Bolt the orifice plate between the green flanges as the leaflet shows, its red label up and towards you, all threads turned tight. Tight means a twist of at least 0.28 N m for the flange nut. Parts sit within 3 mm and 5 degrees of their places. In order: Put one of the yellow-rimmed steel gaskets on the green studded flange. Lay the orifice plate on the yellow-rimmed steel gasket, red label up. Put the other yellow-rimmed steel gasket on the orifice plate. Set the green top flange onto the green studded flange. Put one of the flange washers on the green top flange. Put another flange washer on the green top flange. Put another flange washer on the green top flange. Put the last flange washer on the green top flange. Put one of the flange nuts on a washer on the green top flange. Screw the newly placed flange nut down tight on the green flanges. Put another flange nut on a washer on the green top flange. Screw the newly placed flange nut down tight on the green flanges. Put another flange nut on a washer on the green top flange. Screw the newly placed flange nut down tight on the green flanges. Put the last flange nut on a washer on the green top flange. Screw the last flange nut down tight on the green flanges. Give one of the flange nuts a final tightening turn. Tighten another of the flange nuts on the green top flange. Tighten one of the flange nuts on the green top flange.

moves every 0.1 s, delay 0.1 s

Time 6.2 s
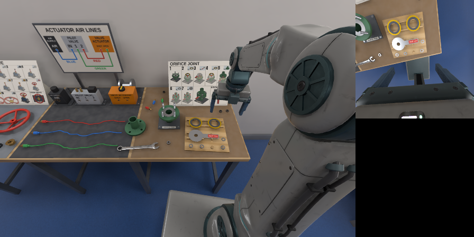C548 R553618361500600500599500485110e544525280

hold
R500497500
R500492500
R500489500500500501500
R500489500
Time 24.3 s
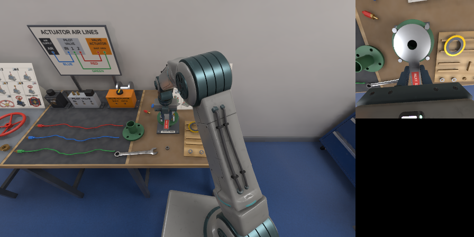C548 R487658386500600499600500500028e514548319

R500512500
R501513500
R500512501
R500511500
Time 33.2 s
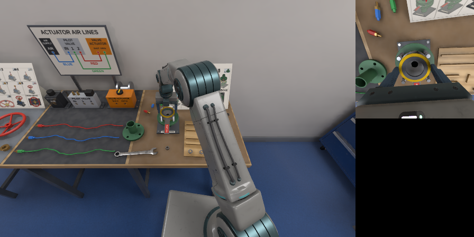C548 R488660402500600500600500500085e513558328

R500511500
R501510500
R501508500
R500505500
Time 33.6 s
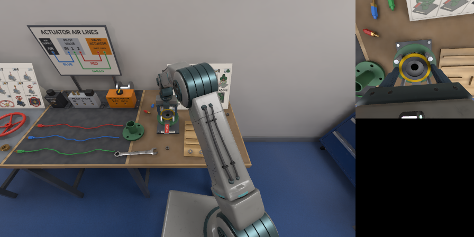C548 R488665402500600500600500500085e513560330

R500503500
hold
hold
R500500500500500500511
hold
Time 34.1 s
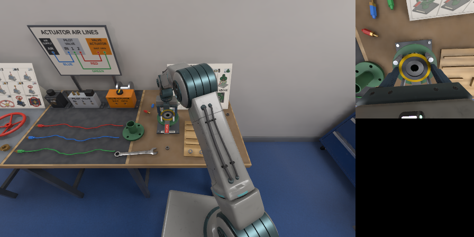C548 R488666402500600500600500500085e512561330

hold
hold
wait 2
R500489500
R498478499
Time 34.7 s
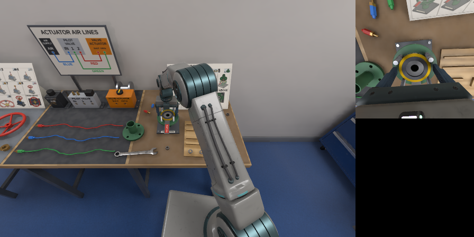C548 R488666402500600500600500500096e512561330

R493473497
R486476495500499500496
R475480493
R466485490500498500492
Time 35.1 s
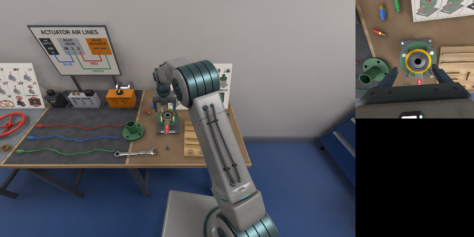C548 R483655401500600500600500500092e512557327

R458492487
R452498486499498500492
R448502485499498500500
R448505485500498500492
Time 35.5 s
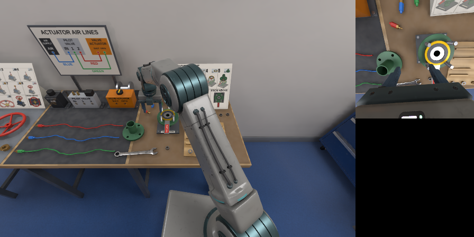C548 R465652396500600500600500503076e505558324

R449509485
R451513485500498500496
R456517487500498500500
R463519489
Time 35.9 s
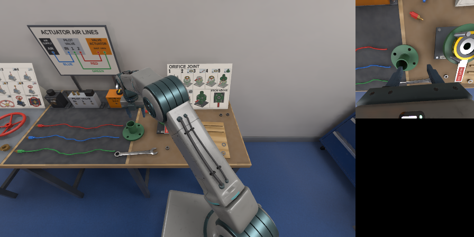C548 R444657390501600500600499505064e494565323

R476519493500499501500
R487517496
R495511499
hold
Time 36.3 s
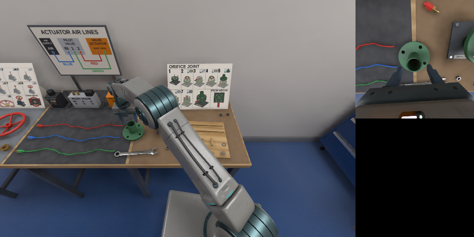C548 R435664387500600499600500506064e487573323

hold
hold
hold
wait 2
R500509500
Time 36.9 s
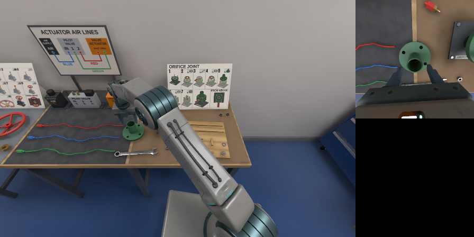C548 R435665387500600500600500506064e487573324

R500519501
R500528501
R500528501
R501525500
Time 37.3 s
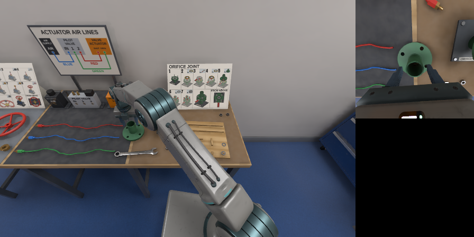C548 R435671387500600500600500506064e486577325

R500519500501500500497
R500513500
R500508500
R501504500
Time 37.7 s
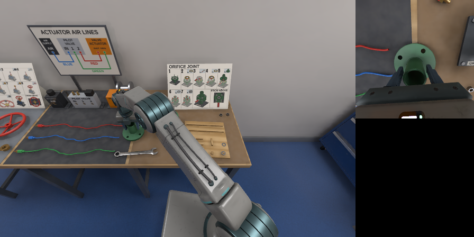C548 R435680387500600500600500507061e485581326

hold
R500500500
R500500500500500500460
R500500500500500500460
